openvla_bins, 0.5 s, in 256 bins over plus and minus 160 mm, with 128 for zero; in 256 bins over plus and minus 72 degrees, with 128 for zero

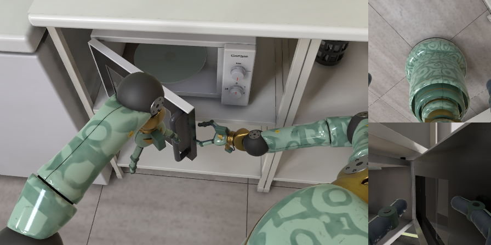R 37 25 998, -84 -15 53, -42 79 -44, 33, tips 0 -23 97, 0 22 97. L -53 58 658, 5 56 83, 79 -53 31, 83, tips 0 50 96, 0 -49 97. Camera 1430, -5 -56 -83

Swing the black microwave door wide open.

81 172 102 128 128 128 104 128 128 128 128 128 128 128 128 128 128 128 128 255 128 128 128 128 128 128
